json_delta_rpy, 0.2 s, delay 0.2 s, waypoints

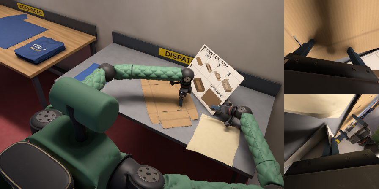R 892 -257 45, 27 86 -43, -72 48 50, 3. L 882 -52 18, 6 1 -100, 98 17 7, 110. Base. Camera -247 -439 1054, 64 41 -65, 55 -83 2

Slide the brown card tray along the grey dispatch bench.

{"right": {"position": {"x": -1.0, "y": 7.1, "z": -1.8}, "rotation": {"roll": -1.0, "pitch": -0.5, "yaw": 0.7}, "grip": 0.00}, "left": {"position": {"x": 1.6, "y": 0.0, "z": -12.7}, "rotation": {"roll": 0.2, "pitch": -1.9, "yaw": 0.3}}, "base": {"forward": 0.0, "left": 0.1, "turn_left": 0.0}}
